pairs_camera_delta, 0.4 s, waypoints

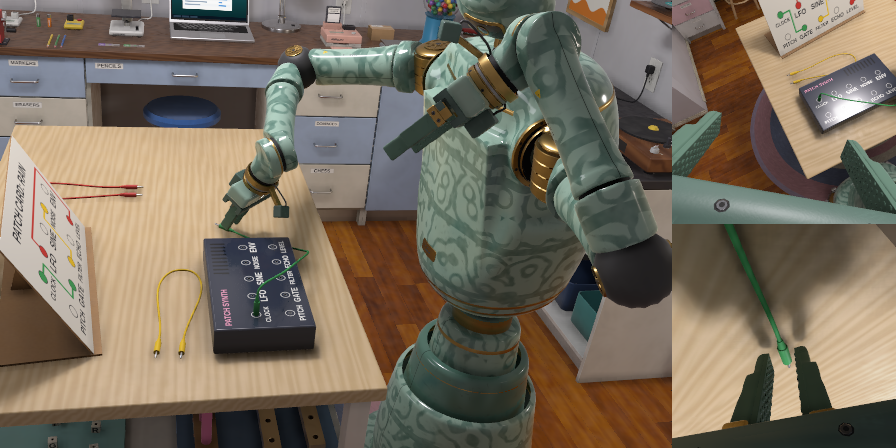R -219 -8 1594, -50 61 62, -52 36 -78, 21. L 95 -104 1001, -75 55 38, 34 -16 92, 110. Base. Camera 1604, 10 -87 -48

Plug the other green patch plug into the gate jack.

R: position x=-13 y=+10 z=+14 rotation rx=+0.0 ry=-0.3 rz=-0.1 | L: position x=+0 y=+0 z=+0 rotation rx=+0.0 ry=+0.0 rz=+0.0 | base forward=+0 left=+0 turn_left=+0.0
